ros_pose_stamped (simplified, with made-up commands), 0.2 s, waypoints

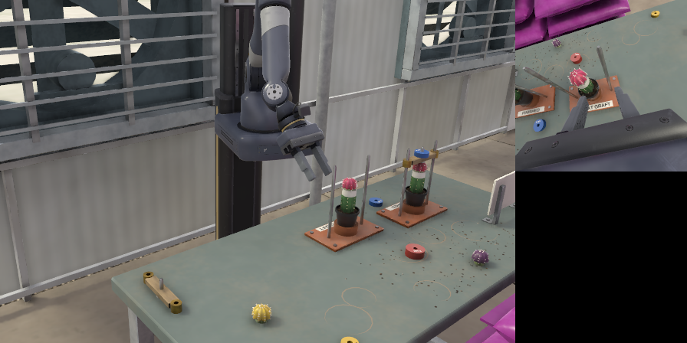R 522 -34 155, 65 25 -71, 36 -93 1, 48. Camera 1603 -618 646, -86 34 -38, 36 93 3
pose: {position: {x: 0.5225, y: -0.0344, z: 0.1545}, orientation: {x: -0.909, y: -0.172, z: -0.373, w: 0.067}}
gripper: {position: 0.0484}

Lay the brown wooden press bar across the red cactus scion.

pose: {position: {x: 0.5317, y: -0.0891, z: 0.1471}, orientation: {x: -0.916, y: -0.136, z: -0.375, w: 0.052}}
gripper: {position: 0.0454}
